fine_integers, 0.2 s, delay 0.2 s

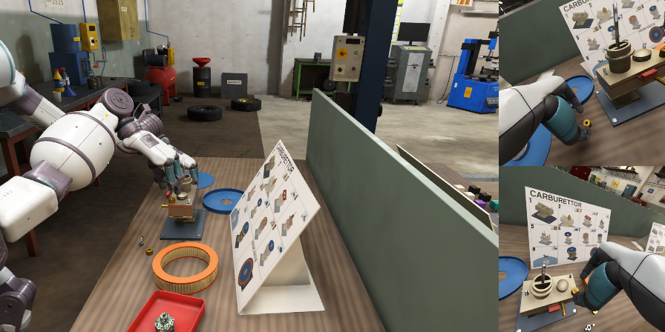R 690 -57 163, 15 14 -98, 79 -61 3, 19, tips 21 31 153, 23 85 155, 9 54 93. L 694 151 40, 4 -19 -98, -100 2 -4, 20, tips 21 -30 153, 23 -86 155, 9 -55 93. Base. Camera 867 -919 578, 5 93 -38, 100 -4 3
69003,-5652,16274,-27434,-13634,-3053,1863,2128,3054,15335,2268,8529,15467,888,5385,9264,69413,15143,3951,21180,-21604,2517,1987,2137,-3010,15305,2268,-8616,15467,871,-5458,9292,0,0,0

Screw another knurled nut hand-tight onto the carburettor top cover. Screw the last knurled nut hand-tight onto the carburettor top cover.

67797,-7873,16286,-24916,-17425,-2836,2028,2138,2934,15331,2253,8640,15468,886,5382,9270,69353,15062,3889,21183,-21605,2498,1977,2150,-3018,15318,2231,-8610,15461,866,-5464,9325,-21,3,-1
